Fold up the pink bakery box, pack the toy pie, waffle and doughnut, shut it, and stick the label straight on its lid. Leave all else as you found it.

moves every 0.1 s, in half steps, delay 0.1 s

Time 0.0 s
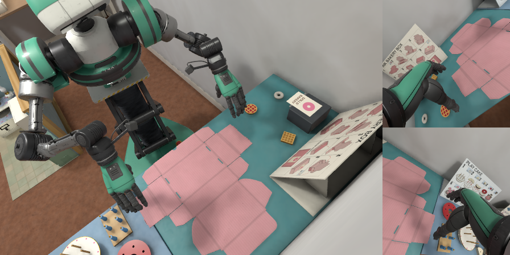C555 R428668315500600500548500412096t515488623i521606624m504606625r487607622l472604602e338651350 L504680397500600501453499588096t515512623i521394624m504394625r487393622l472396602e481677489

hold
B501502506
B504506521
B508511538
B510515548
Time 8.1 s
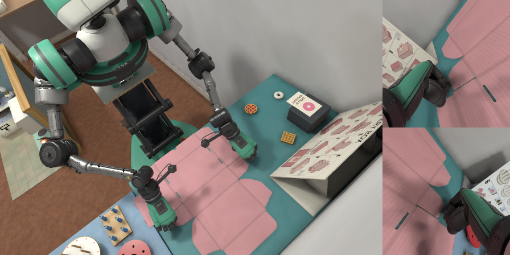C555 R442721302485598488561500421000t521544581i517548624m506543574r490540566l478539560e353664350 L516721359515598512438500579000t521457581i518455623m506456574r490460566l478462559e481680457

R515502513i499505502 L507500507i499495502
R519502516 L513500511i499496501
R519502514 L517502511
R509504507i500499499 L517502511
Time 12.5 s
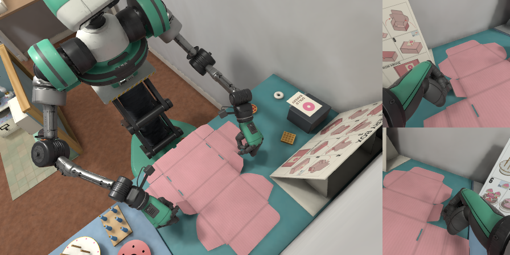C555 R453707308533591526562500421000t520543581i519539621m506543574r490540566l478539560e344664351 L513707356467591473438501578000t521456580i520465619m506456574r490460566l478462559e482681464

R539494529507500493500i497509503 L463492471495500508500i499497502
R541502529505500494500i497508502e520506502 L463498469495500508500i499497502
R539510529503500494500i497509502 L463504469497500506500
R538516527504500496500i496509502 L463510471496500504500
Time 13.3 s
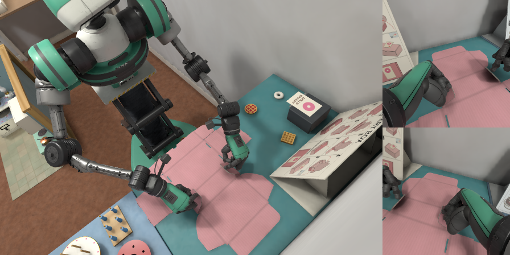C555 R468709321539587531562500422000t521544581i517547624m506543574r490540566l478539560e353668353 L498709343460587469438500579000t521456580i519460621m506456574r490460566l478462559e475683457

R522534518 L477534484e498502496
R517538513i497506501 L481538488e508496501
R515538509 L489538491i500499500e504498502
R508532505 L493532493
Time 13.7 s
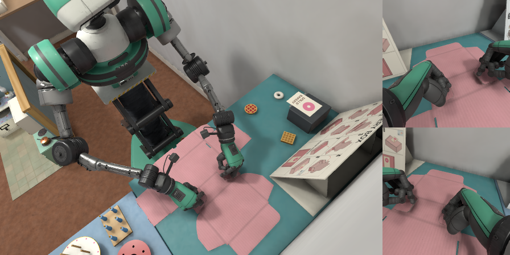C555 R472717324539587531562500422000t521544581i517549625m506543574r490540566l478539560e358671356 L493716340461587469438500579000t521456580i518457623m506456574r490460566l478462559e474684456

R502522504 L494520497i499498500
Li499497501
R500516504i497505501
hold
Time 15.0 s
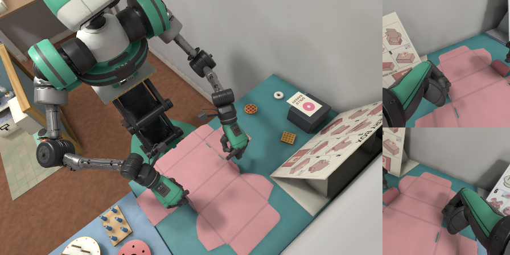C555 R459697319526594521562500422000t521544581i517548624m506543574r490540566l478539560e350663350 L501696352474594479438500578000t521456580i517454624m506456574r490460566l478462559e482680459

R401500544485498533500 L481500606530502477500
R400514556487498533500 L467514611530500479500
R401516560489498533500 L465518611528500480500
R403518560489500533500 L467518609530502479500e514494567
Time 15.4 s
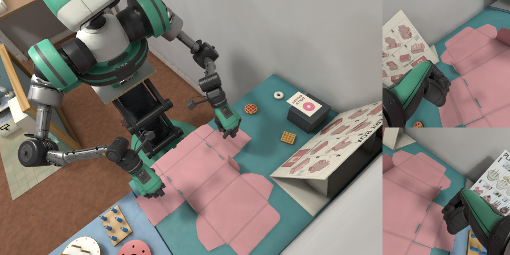C555 R437697328503600509562505421000t521544581i517548625m506543574r490540566l478539560e337658349 L498697375490599499437495578000t521456580i517452625m506456574r490460566l478462559e486680472

R405520560489500535500 L467520607531502481500e513488563
R412534553491500531500 L470532599527500484500
R425550544490498527500 L475550584523500486500
R450572526 L486572553515500491500
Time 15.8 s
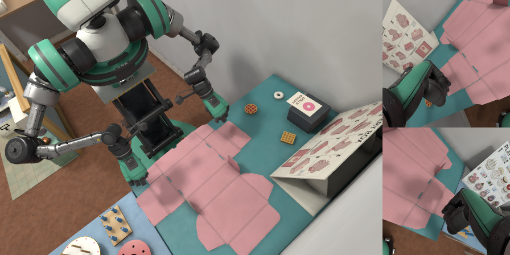C555 R417703339482598501560512421000t521544581i517548625m506543574r490540566l478539560e326655351 L492703398503598517437489576000t521456580i518452625m506456574r490460566l478462559e487678487

R479582508499500508500e491512511 L498582522
R494560500 L502560506504502500500
R500522500
L500502500500500500500
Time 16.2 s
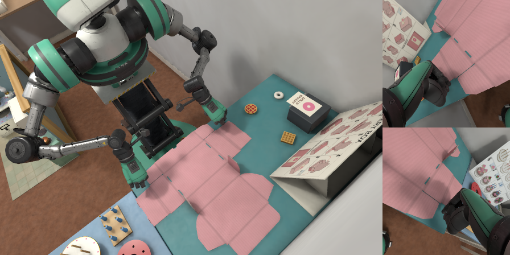C555 R412716341476597499559514421000t521544581i517548625m506543574r490540566l478539560e324657353 L491716403506597523437486576000t521456580i518452625m506456574r490460566l478462559e485679494

R498498500 L498498502
R498500500 L496500502
R498512500500496500500 L485510507500496500500
R498524500500492500500 L469522513500492500500
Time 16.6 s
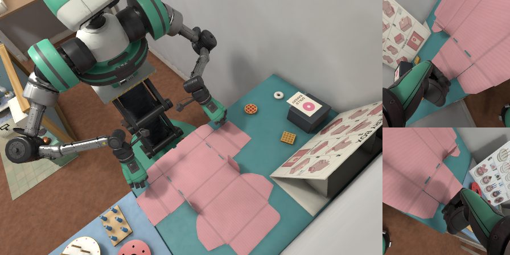C555 R412716341476597499560514421000t521544580i517548625m506543574r490540566l478539560e324657353 L490716403506597523436486576000t521456580i518452625m506456574r490460566l478462559e485679494

R498526502 L473526510500494500500
R498520502 L488520505
R500510500500498500500 L498512500
hold
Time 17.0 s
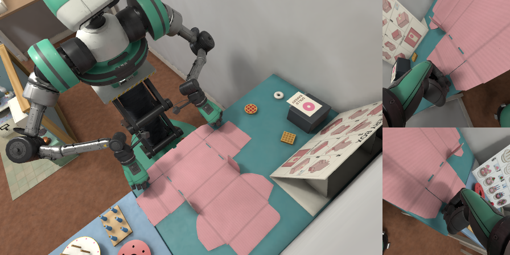C555 R412720341477597498562513423000t521544580i517546624m506543574r490540566l478539560e323658354 L486720405506597522434487574000t521456580i518453624m506456574r490460566l478462559e482681496

hold
R502506506 L496504498
R507502509i500503501 L490504495i499498501
R511502513 L487504491
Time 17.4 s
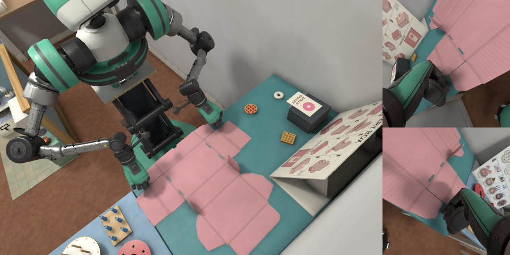C555 R412720341476597498563514423000t521544580i517546624m506543574r490540566l478539560e323658354 L486720404506597523434487574000t521456580i518453624m506456574r490460566l478462559e482681495

R513504511 L487504491
R509504507i499503501 L492504495
Ri499504501 Li499498501
hold
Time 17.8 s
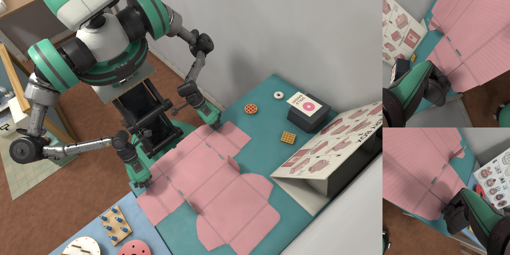C555 R414720343476597498563514423000t521544580i517546624m506543574r490540566l478539560e325660354 L484720403506597523434487574000t521456580i517453624m506456574r490460566l478462559e481682493

Ri499504501 Li499498501
R502502504504500496500i499505502 L498504496498500504500i499496501
R500502502513500485500 L500502498489500515500
R498500500522500474500 L500500502478500526500i499497501
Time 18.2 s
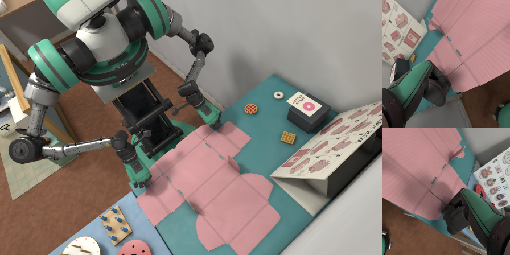C555 R414720343478598499563514423000t521544581i517547624m506543574r490540566l478539560e325660354 L484720403504598522434486574000t521456580i517454624m506456574r490460566l478462559e481682494

R498498500528500470500 L500498502473500532500
R500498500527500468500i499504501 L502496502473502532500
R502494500524500470500i499504501 L500494500476502528500i499499500
R502490502520500474500i499504501 L498488498480500524500e505480536
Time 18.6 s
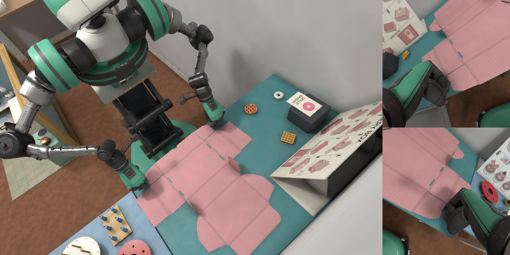C555 R413720343499598518565514426000t521544581i517551625m506543574r490540566l478539560e315653356 L485720403482598503437486576000t521456580i517449625m506456574r490460566l478462559e481678505

R504482506518498478500i500501500 L494482497482500520500i499500500
R507478509515498483500i500498500 L492480495485500517500i500501500
R511482511509500489500i501496499 L490486495491502511500
Ri501495499 Li500502499
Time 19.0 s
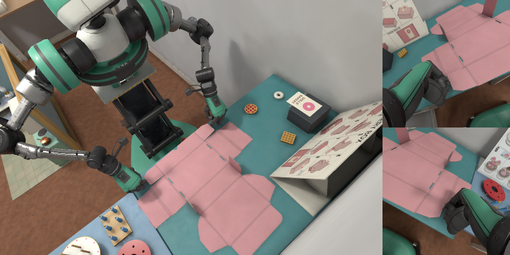C555 R413717342511595528567513427000t521544581i516555626m506543574r490540566l478539560e309647357 L485717403470595493438486577000t521456580i517449626m506456574r490460566l478462559e482674511

R511500511504498496500 Li500503499
Ri501495499 L490500495
Ri501495499 Li500501500
R509498513i501494498 L488498495496502504500i500503499
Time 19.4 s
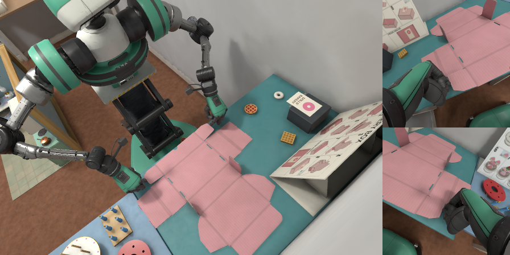C555 R413716342512595528567513427000t521544581i516552626m506543574r490540566l478539560e309646357 L485716403470595492438487577000t521456580i517450625m506456574r490460566l478462559e482674511

R511488515505498494500i501493498 L485490493495502508500i500504499
R516478519509498489500 L483480489491502511500i501505498
R518474523511498487500 L477472486489502513500
R522474526513498487500 L473472484491502513500
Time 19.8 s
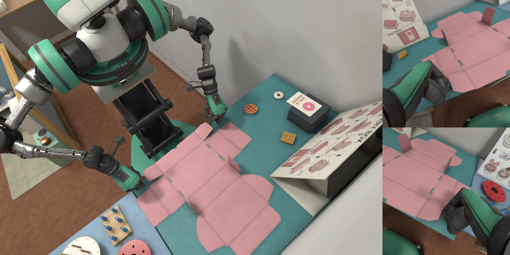C555 R414713343516594531568513427000t521544580i518545624m506543574r490540566l478539560e308645357 L484713402466593488439488578000t521456580i518455624m506456574r490460566l478462559e482673512

R527476530511498489500 L468476481493500513500i500502499
R531480534509498491500 L466480477493500511500
R533486535509500493500i500502501 L462484475493502511500
R533490537509500493500 L460490473495502508500
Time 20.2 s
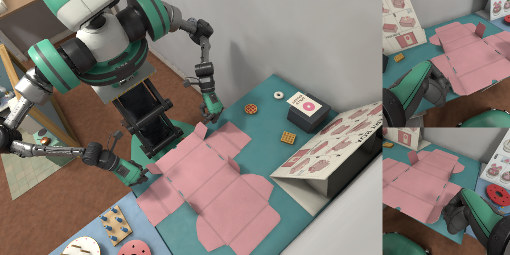C555 R420706347523590537569512429000t521544580i518544623m506543574r490540566l478539560e308644357 L479706397460590482439488579000t521457580i518456623m506456574r490460566l478462559e482675510

R535496537507498493500 L459496471495502508500i500499500
R535502537507498493500i499503501e522524494 L459502471497500508500
R535510535506500496500i499503501e526528494 L459508471497500506500
R535516533504500498500i499503501 L461514471496500504500i499498501
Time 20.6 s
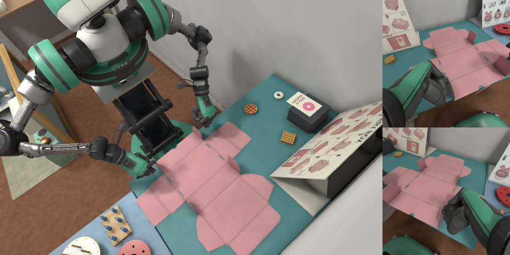C555 R428704355528587542570512429000t521544580i518545624m506543574r490540566l478539560e312648356 L470704391455587479440488579000t521457580i518456623m506456574r490460566l478462559e480679505

R535520531i499504501 L463520471i499497501
R535522529i499504501 L467522471i499496501
R530526526 L472526474i499495502
R526530522i499504501 L474530480
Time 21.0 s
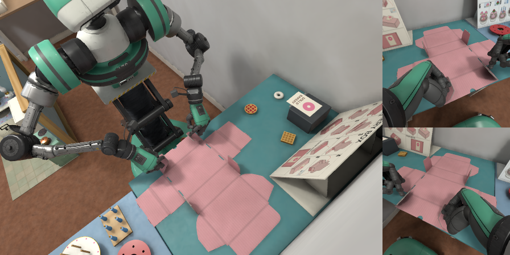C555 R435709361528586543570512430000t521544580i517546624m506543574r490540566l478539560e318656355 L463709385454586478441488580000t521456580i518455624m506456574r490460566l478462559e476684499

R520536518 L479534484i499495502
R515538515i499505502 L483538485i499496501
R511536509 L487538491
R509532507 L492532495
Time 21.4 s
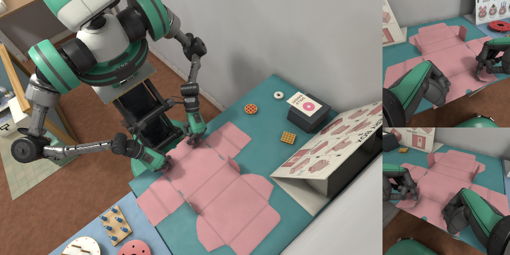C555 R439716365528586543570512430000t521544580i517549625m506543574r490540566l478539560e323663357 L459716381454586478441488580000t521456580i517450625m506456574r490460566l478462559e472687496

R504520504 L496520496i500501500
Li499498501
hold
Li499495501
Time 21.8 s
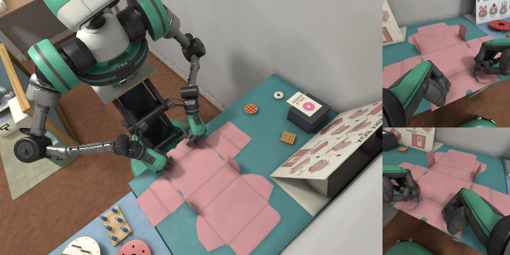C555 R440718364529586542570511429000t521544580i517546624m506543574r490540566l478539560e324665358 L459718381454586477440490580000t521456580i517454624m506456574r490460566l478462559e471688496

hold
R499506506 L494504502i499494502
R492462501 L503460508
R483412487498500504500 L517412515506500498500i499494502
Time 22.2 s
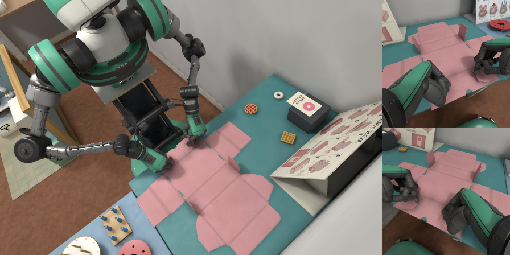C555 R439717365528586543570512430000t521544580i517549625m506543574r490540566l478539560e324665358 L459717381454586478441488580000t521456580i517452625m506456574r490460566l478462559e471688496

R467390461489500513500i499502501 L544392526511500487500i500499500
R451404440482500522500i500498499e484432473 L567404537518502478500i500503499
R449430418476500526500i501496499e488440477 L589430537522500472500
R454456401472500526500e497456482 L607454529523500466500
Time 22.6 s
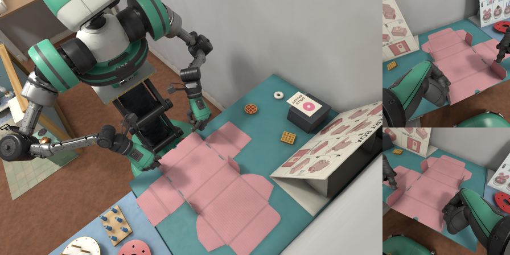C555 R431697355519592533568512428000t521544580i517548625m506543574r490540566l478539560e320654353 L470697387464592486439488578000t521456580i517450625m506456574r490460566l478462559e480684493

R461484389468500527500 L618482518521500464500i500501500
R468500382466500525500 L621500510517500462500
R474508382466500523500 L621510508517498462500
R474514384466502521500 L619514508517498462500
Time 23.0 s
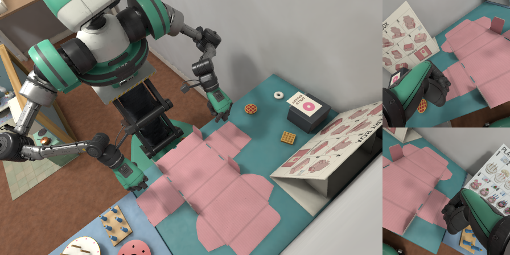C555 R423695330501599511566507426000t521544580i518548625m506543574r490540566l478539560e320648350 L496695392489599500436493577000t521456580i517452625m506456574r490460566l478462559e490675491

R472534398469502519500 L605534509515500467500
R473558420475500518500 L583558513512500473500
R476582448481500514500 L553582516508500481500e496498520
R480590472489500507500 L529590516505500488500e490504521
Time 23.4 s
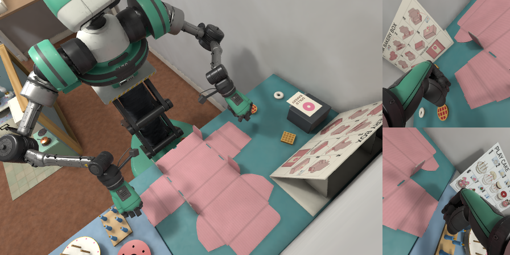C555 R417704309488599491565501424000t521544580i518548625m506543574r490540566l478539560e323650349 L517704395511599511435499576000t521456580i517452624m506456574r490460566l478462559e494671492

R487560491494500502500 L511560511
L500522504
R500502500
hold
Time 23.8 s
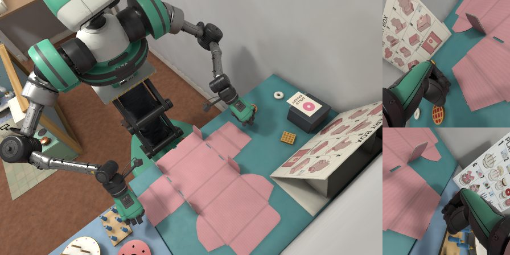C555 R415714307486598488565500424000t521544580i518548625m506543574r490540566l478539560e324653351 L520715396514598512435500576000t521456580i517452624m506456574r490460566l478462559e493672495

R500504500 L498502500
R500520500 L500518496
R500536498 L500534494
R500534498 L500532496
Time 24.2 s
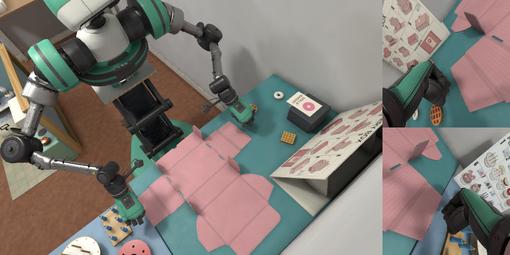C555 R415717306485598488565500424000t521544580i518548625m506543574r490540566l478539560e324654351 L520717396514598512435500576000t521456580i517452624m506456574r490460566l478462559e492672494

R500522500 L500522500
hold
R498508502
L500506500
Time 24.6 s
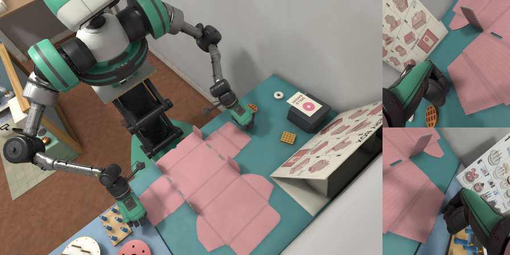C555 R415720306486598487565499424000t521544580i518547624m506543574r490540566l478539560e325655351 L520720396515598512435501576000t521456580i517452624m506456574r490460566l478462559e491674494

Ri499501500
L498506500
R502504506 L494504497
R509502509i499503501 L489502493
R513502511 L485504489
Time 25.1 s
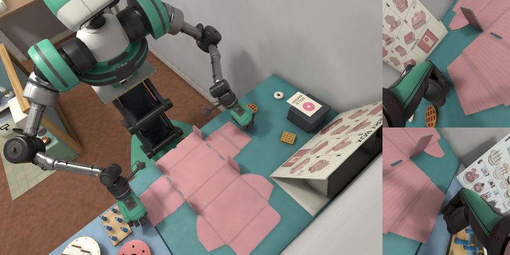C555 R415721307486598487565500424000t521544580i517546624m506543574r490540566l478539560e325656351 L519721395515598512435501576000t521456580i517453624m506456574r490460566l478462559e491674494

R511502511 L485504489i500498501
Ri499503501
R504504504
R504504504
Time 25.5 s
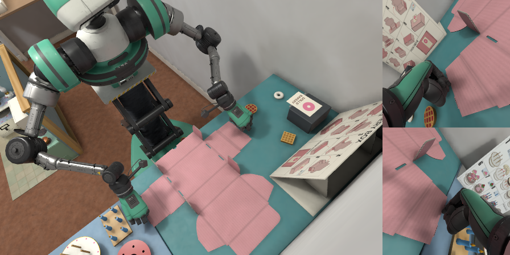C555 R417720308486598487565500424000t521544580i517548625m506543574r490540566l478539560e326656351 L518720394515598512435501576000t521456580i517452625m506456574r490460566l478462559e490675492

hold
R502504504504500498500 L496504498498500504500
R502502502513500487500 L498502498489500515500i500499500
R500500500522500474500 L500500500480502526500
R498498500527498468500e468476503 L500500502475502532500
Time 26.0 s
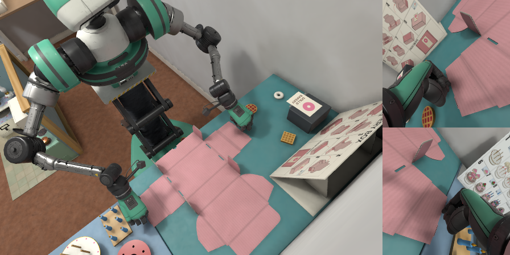C555 R417720308491599493565500424000t521544580i517549625m506543574r490540566l478539560e325656352 L518720394508599507435500576000t521456580i517452625m506456574r490460566l478462559e490675493

R500496500527498468500 L500498502473500532500i499497501
R502492500524500470500i500499500 L498494500474500530500i499496501
R504488502520500474500i500498499 L496488498478502526500
R506482505516498479500i500497499 L494482497482502520500i500501500
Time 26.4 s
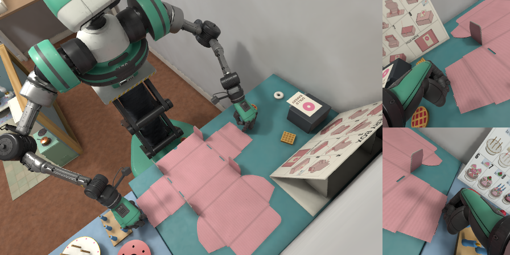C555 R416720307513599511565500424000t521544580i517551626m506543574r490540566l478539560e319651352 L518720394487599489435500576000t521456580i516446626m506456574r490460566l478462559e490672501

R511480509515498483500i500498499 L492480495485500515500i501505499
R511486511509500489500i500499500 L489486493491500511500i501506498
hold
Ri500498500 Li501507498
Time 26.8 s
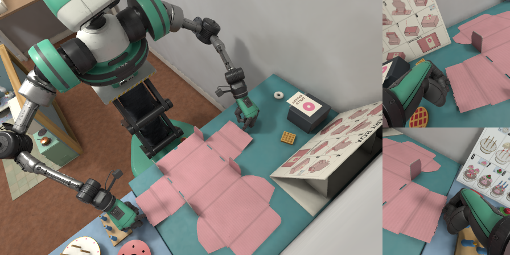C555 R416716307521596518564500423000t521544580i517551626m506543574r490540566l478539560e316649353 L518716394479596481434500575000t521456580i516447626m506456574r490460566l478462559e491670504

Ri501495499 L487502493i501508498
R511500511i501494498 L487500493i501508498
R513490513505498494500 L485492491495502506500i501508497
R517482517509498489500i501496499 L481482490493502511500i501507497
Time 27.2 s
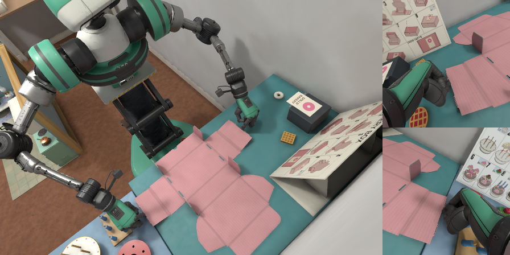C555 R416716307522596518564500423000t521544580i517547624m506543574r490540566l478539560e316649353 L518716394479596481434500575000t521456580i517452625m506456574r490460566l478462559e491670504

R522476522509496489500i500498499 L477478486493502511500
R524476526507496493500 L472478482495502508500i501504498
R529482530508498495500 L466482479497502508500i500501500
R533486533i501496498 L462486477497502506500
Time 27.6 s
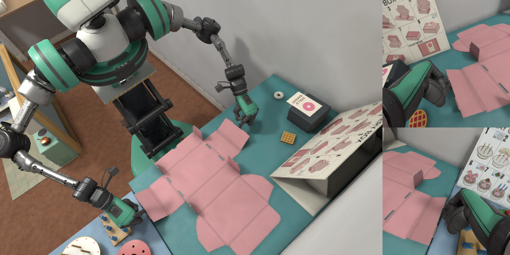C555 R419709309527594522565499424000t521544580i517547624m506543574r490540566l478539560e315648353 L516710391474594476434501575000t521456580i518455623m506456574r490460566l478462559e491669504

R539490541506498498500i501496499 L456488472i500499500
R542494545504498500500i500497499 L451492466i501503499
R544500547500498504500 L449498464506502501500i500502499
R546504544497498508500i500501500 L449504464508502497500i500502499
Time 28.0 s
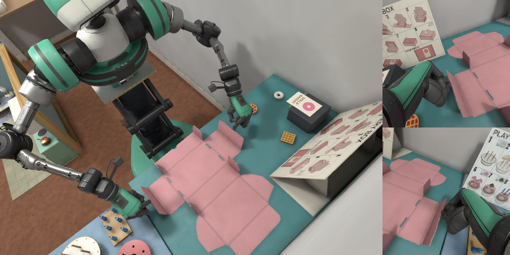C555 R427704316529593523565499424000t521544580i518544623m506543574r490540566l478539560e317649352 L509704385473593474434502576000t521456580i518455623m506456574r490460566l478462559e491672500

R543514541497500508500 L451514464508502495500i500502499
R539522537495500508500 L455522466507500493500i500498501
R535528533493500511500 L461528471509500491500i499497501
R531532530491500513500i499503502e538522497 L466530475511500489500
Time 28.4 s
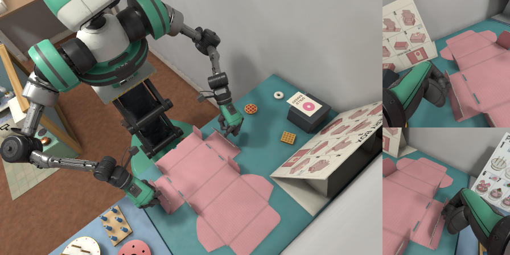C555 R435706324524595520565500424000t521544580i518543622m506543574r490540566l478539560e324654351 L499707378477595480435500576000t521456580i518456623m506456574r490460566l478462559e489676491

R526534524491500511500i499504502e536518497 L472530476509500489500i500499500
R522536518491500511500 L478536482509500489500
R513542513493500511500i499504501 L485542489507500491500
R508538505495500506500i499505501 L492540495505500494500i500498501
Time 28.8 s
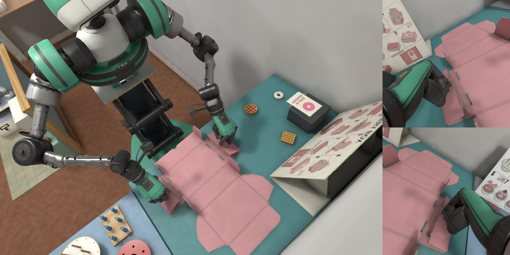C555 R440714328516598514565500424000t521544580i518546624m506543574r490540566l478539560e331658350 L494714374484598487435500576000t521456580i518456623m506456574r490460566l478462559e486680484

R502526504496500504500 L496526498504500496500i499498501
R500512502 L500512500i499497501
Li499496501
Ri499505501 Li499495502
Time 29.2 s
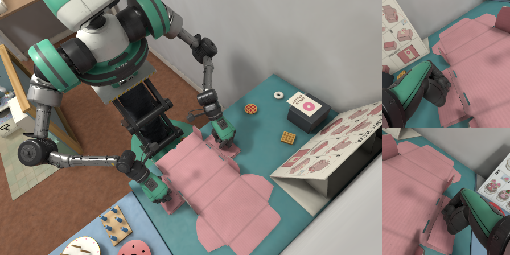C555 R441718328513598511565500424000t521544580i518546624m506543574r490540566l478539560e334661351 L494718373487598489435500576000t521456580i518455624m506456574r490460566l478462559e485681483

Ri499506501 Li499496501
R498500498 L500498500i499497501
R496486496502500498500 L502484502498500502500
R494470495505500494500i498507502 L506468503495500506500i499497501e515488511
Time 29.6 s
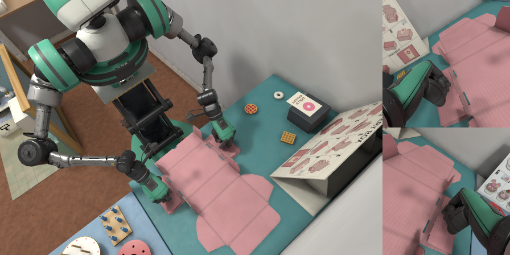C555 R440718328513598512565500424000t521544580i517547624m506543574r490540566l478539560e334661351 L494718374486598489435500576000t521456580i517453624m506456574r490460566l478462559e485681483

R489462491507500491500 L513462509493500509500i499497501
R483462485509500489500i498507502 L517464515491500511500
R476468480509500489500i499504501 L524470522491500511500
R470478474509500489500i499502500 L530478526491500511500i500501500
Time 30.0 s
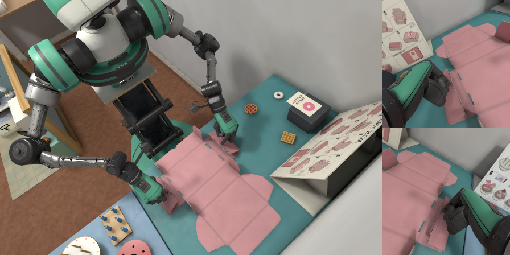C555 R438710326520597517565500424000t521544580i516552626m506543574r490540566l478539560e329657351 L496710376480596483435500576000t521456580i517450625m506456574r490460566l478462559e488678486

R465486471507500491500i499502500 L535486529495500508500
R463494467i500499500 L539494531496500504500i500499500
R461506467502500498500i500497499 L539508533i500499500
R463520469i501495499 L537520531i500501500
